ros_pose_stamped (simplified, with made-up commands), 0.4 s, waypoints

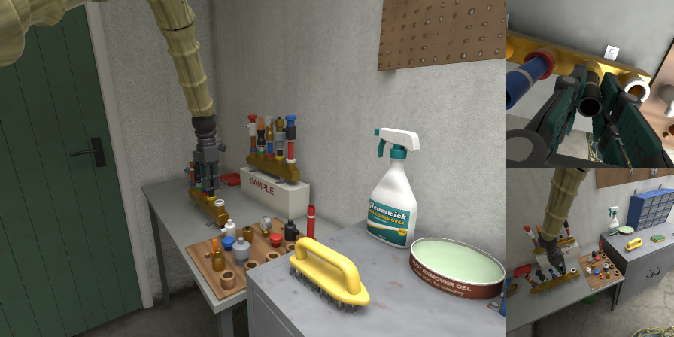R 835 -139 135, 0 -1 -100, -68 -73 1, 18. Camera 16 -543 449, 92 27 -28, 27 -96 -4
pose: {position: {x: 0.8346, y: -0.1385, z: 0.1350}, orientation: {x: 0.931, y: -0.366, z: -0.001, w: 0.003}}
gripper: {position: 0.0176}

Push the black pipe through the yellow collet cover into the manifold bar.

pose: {position: {x: 0.8334, y: -0.1392, z: 0.1106}, orientation: {x: 0.931, y: -0.366, z: 0.001, w: 0.003}}
gripper: {position: 0.0000}
